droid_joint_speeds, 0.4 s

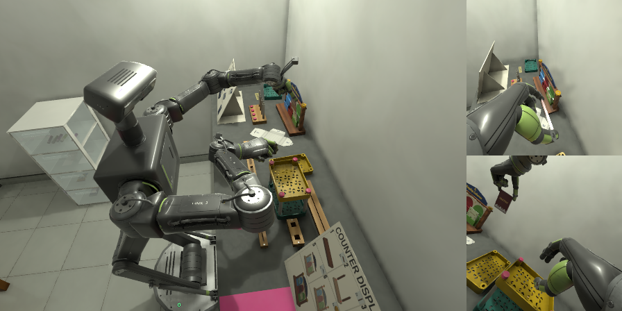R joints 97 13 -101 124 21 -92 102, 459 73 280, 53 14 -83, 81 21 55, 39, tips 15 20 124, 23 74 125, 7 74 125, -10 40 66, -21 39 59. L joints 94 47 -78 82 45 -97 129, 641 387 345, 58 -7 -81, 0 -100 8, 47, tips 17 -4 124, 15 -88 125, 6 -45 64, -10 -42 58, -22 -41 52. Torso joints 451. Base. Camera 317 -578 925, 1 72 -69, 99 -9 -8

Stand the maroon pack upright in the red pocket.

[0.00, 0.00, 0.00, 0.01, 0.00, -0.01, 0.00, 0.59, 0.000, 0.000, 0.000, 0.000, 0.000, 0.000, 0.000, 0.000, 0.000, 0.000, 0.000, 0.000, 0.000, 0.000, 0.000, 0.00, 0.00, 0.00, 0.01, 0.00, -0.01, 0.01, 0.67, 0.000, 0.000, 0.000, 0.000, 0.000, 0.000, 0.000, 0.000, 0.000, 0.000, 0.000, 0.000, 0.000, 0.000, 0.000, 0.000, 0.149, 0.173, -0.004]
